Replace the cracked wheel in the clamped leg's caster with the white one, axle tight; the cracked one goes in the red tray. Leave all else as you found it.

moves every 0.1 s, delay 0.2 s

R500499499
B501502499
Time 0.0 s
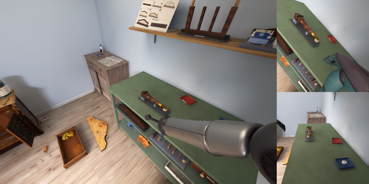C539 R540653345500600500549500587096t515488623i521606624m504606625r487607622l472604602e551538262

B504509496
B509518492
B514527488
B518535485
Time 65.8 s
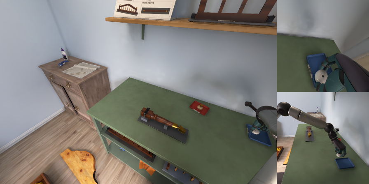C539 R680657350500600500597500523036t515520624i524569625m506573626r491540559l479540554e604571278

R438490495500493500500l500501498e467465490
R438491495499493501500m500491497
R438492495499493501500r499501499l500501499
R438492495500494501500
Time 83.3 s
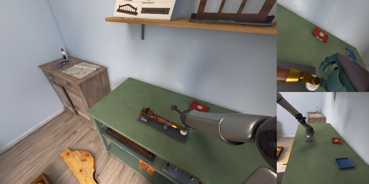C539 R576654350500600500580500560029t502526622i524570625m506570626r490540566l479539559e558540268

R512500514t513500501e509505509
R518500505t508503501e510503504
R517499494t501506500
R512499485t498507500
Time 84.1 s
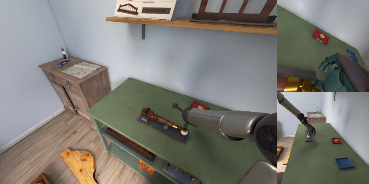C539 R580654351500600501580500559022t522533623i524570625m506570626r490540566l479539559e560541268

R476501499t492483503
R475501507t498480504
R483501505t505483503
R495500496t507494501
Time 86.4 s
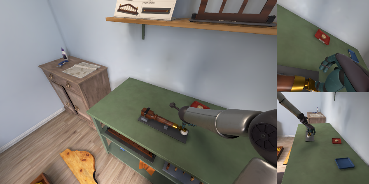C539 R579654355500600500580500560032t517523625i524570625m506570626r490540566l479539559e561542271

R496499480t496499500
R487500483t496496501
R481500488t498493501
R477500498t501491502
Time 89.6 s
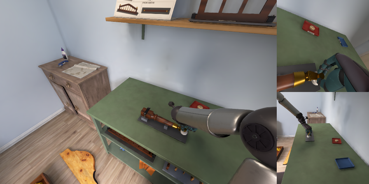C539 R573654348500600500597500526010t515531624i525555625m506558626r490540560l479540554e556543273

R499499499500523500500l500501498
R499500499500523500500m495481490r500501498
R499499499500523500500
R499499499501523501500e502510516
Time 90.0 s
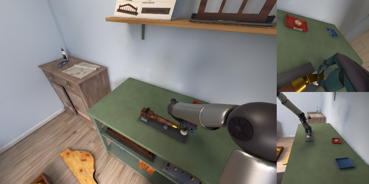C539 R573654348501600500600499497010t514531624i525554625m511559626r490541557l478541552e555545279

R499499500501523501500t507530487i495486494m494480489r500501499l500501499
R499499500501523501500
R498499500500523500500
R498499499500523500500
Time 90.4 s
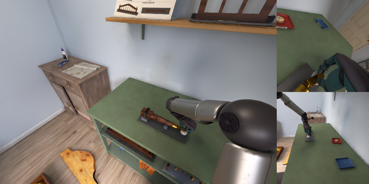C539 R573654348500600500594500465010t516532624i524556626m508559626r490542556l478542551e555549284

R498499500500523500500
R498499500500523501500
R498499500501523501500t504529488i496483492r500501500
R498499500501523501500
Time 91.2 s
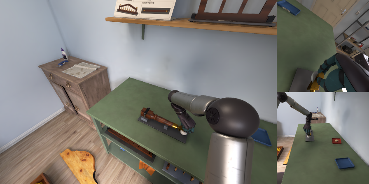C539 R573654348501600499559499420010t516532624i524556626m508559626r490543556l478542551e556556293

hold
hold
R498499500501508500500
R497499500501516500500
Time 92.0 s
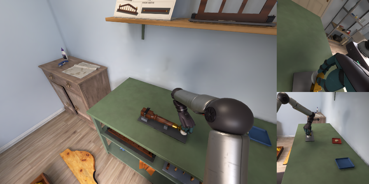C539 R573654348501600499533499406010t515532624i524556625m508560626r490543556l478542551e558559296

R497499501501516501500t508529488i497485493m497478488
hold
R496499500
R497499500
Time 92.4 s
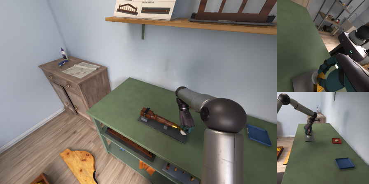C539 R573654348500600499516499401008t513533623i526555625m505559626r490543556l478542551e556561298

Rt510527488m501481489
Rt507521492i496488495m501486493
Rt502507498i498496499m501496498e496500501
R498498499t499498500i499501500m501503501
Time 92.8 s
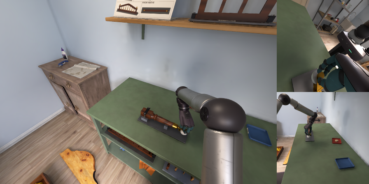C539 R573654348500600500516500401007t515534623i527556625m503557625r490543556l478542551e556561298

R499498499t499496500i499502499m500504500
R499498499500498500500t499494500i500504499m500505500
R500499499500492500500t500488501i499513499m501512500r500498503l501498503e490499500
R501500500501484500500t501493501i498513499m502510500r500498506l500499503
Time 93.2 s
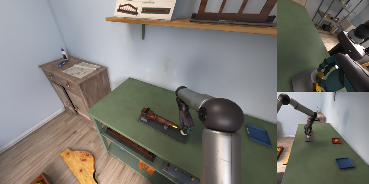C539 R572654348500600499517499401018t514529623i528562625m504562625r490543556l478542551e555561298

R501500499501479500500i497510500m502506500r500499505l501498506
R501499498500477500500i497502500r500499503l500499504
R501499498500476500500i498498501r500500502
R501499499500476500500r500500502l500500502
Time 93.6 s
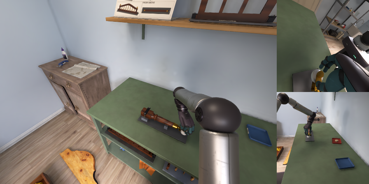C539 R573654348500600500538500407033t514523624i525573625m506570625r490541562l479540556e552559297

R501499499500477500500r500500502
R500499499500477500500r500500502l500500502
R500499499500477500500r500500502
R500499499500477500500
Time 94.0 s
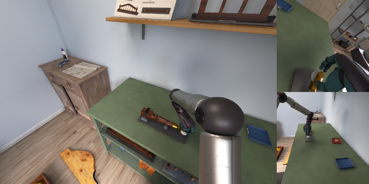C539 R573654348500600500563500422032t515523624i524571626m506570625r490541564l478540558e549555293

R500499499500477500500r500499501l501500501
R500499499501477500500r500499501
R500499498501477500500
R501499498500477500500
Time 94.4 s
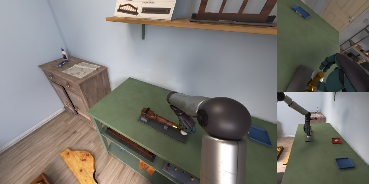C539 R573654348500600500583500444032t515523624i524571626m506570625r490540566l479540559e548552289

R500500498500476500500
R500499499500477500500
R500499499500477500500
R500499499501478500500e504491486
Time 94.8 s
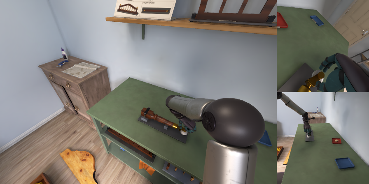C539 R573654348500600500596500471032t515523624i524571626m506570625r490540566l479540560e548548284

R500500498501485500500
hold
R501499499500498500500
hold
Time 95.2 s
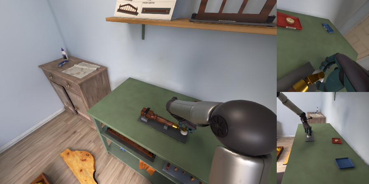C539 R573654348500600500600500491032t515523624i524571626m506570625r490540566l479540560e549546280

hold
R502499499t500505500i500494500m500495500
R503500499
R503500499t500505500i500493500m500495500
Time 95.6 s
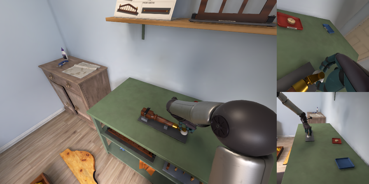C539 R573654348500600500600500491030t515524624i524569626m506569625r490540566l479540560e549545280

Rt500504500i500493500m500495500
R501499498t500504500i500494500m500495500
Rt500504500i500493500m500495500
Rt500499500i500493500m500495500
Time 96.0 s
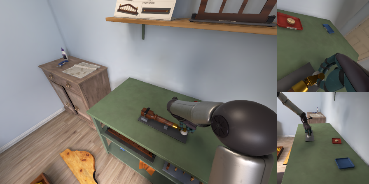C539 R573654348500600500600500491016t515530625i524560626m506562626r490540566l479540560e549546280

R501499499500502500500i500493500m500499500
R500500499500508500500t500503499i500497499m500498499
R499500499500516500500t501517496i499494497m500494497r500501499l500500499
R499500498500521500500t503526491i497491495m500489495r500500497l500500497
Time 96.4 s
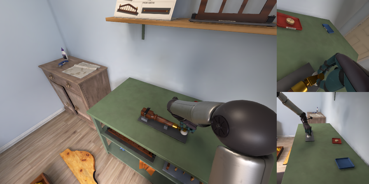C539 R574654348500600500599500485013t515529624i524555626m506560626r490540566l479540560e549546281

R500499498500523500500t503525491i497489495m499488494
R500499498500523500500m499486494r500500497
R500499498500524500500t505525491i497488495m499485493r500500497l501501498
R500499497500524500500t506528489i497487495m499483492l501501498
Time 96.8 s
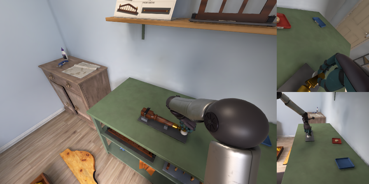C539 R573654348500600500592500462010t513533624i524554625m506561626r491540563l479540557e548549285

R500499497500524500500t508530487i497486494m499481491r500500497l500501498
R499499497500523500500t510531486m498480490r500500497l500500498
R499499498500522500500l500500498
R499499498500516501500i496489495r499501497l500500498
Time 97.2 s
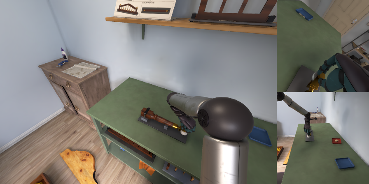C539 R573654348501600500575500434007t510534623i524552625m505561626r491540559l479541554e548553290

hold
Rt513529488i496487494l500501498
hold
Rt515529487r500502499
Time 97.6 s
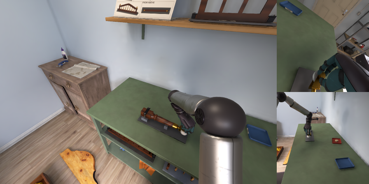C539 R573654348500600500568500427005t509535623i524552625m500559625r490541557l478541552e548555292

R501498497500502500500i495486493
R501498497500508500500t508528488i494487494m505486493
R501498497500514500500
R501499497500519500500e507509509
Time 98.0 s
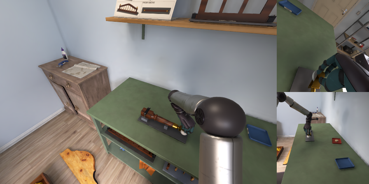C539 R573654348500600500566500425004t510536623i526552625m501558625r490542556l478542551e549555293

R501499497500520500500
R500499497500514501500t513526488m502480490
hold
Rt516527488i498490495m501478489
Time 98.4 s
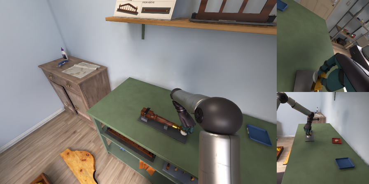C539 R573654348501600500547500412006t505537622i522550624m506564627r490542556l478542551e550558295

R498498497m498476488
R498498497500500500500t517528488i498492496m497475487
Ri498493497m493474486
Rt513522492i499495498m495478489
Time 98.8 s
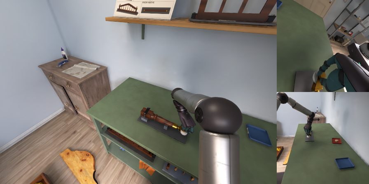C539 R573654348500600500547500412006t507536623i523549624m510564627r490542556l478542551e551558296

Rt504508498i500498499m502491497
R499497498t498499500i500501500m504500500
Rt498497500i500503500m502503500
Rt499495500i500505500m502504499
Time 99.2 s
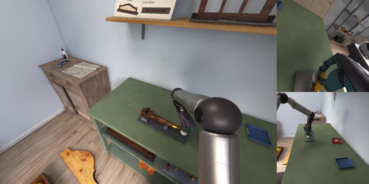C539 R573654348501600500547500412009t507534623i524551624m510566627r490542556l478542551e551558296

R499498498t504487500i501518500m500510498r500500503l500500503
Rt506490501i500520500m497508498r500499504l500499503
Rt507494501i500520499m496502499r500498507l501498506
Ri499507501m496497500r500499504
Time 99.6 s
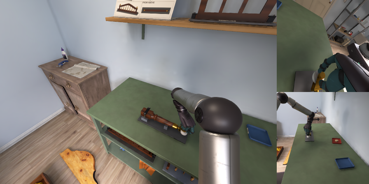C539 R573654348500600500547500412030t510524623i525566624m511574625r490542558l478541553e551558296

Ri499499501r500500504l500500503
R501498499t501493500i499503501m499505500r500500502l500500502
R501489499t501481500i500516500m499518500r500499503
R500479499500498500500t501470500i500528500m500529500r500500502l501499502
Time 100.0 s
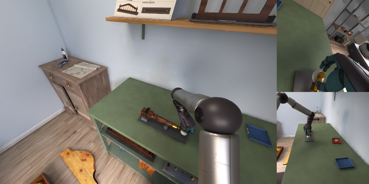C539 R573654348500600500547500412035t514522624i524573625m507572625r490541564l478540558e551558296

R500470498500492500500t501473500i500525500m500528500r500500502
R499466496500486500500t501481498
R499463492500481500500t500492498i500507498
R498463489500479500500i500503499
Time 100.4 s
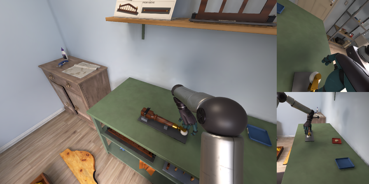C539 R573643348500600500556500417096t515489623i524603625m507605626r490541566l479539560e550554291

R497464485500478500500
R496466482500478500500
R495469480500479500500
R495474480500482500500
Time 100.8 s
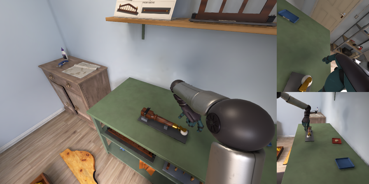C539 R572630343500600500577500436096t515488623i524605624m507606625r490541566l479539560e548545279

R497483486500488500500
R499492492
hold
hold
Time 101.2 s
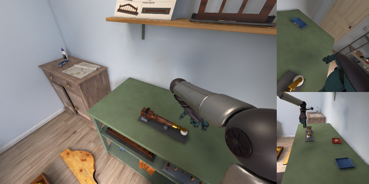C539 R571625339500600500585500447096t515488623i524605624m507606625r490541566l479539560e547540269

hold
hold
hold
hold
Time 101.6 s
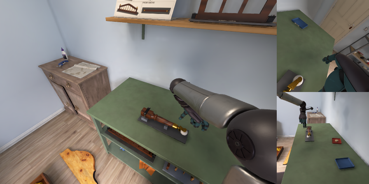C539 R571625339500600500585500447096t515488623i524605624m507606625r490541566l479539560e547540269

hold
hold
hold
hold
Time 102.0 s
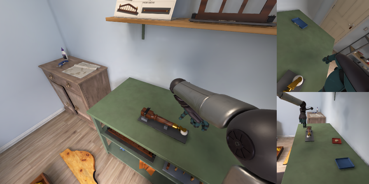C539 R571625339500600500585500447096t515488623i524605624m507606625r490541566l479539560e547540269

hold
hold
hold
hold
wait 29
done
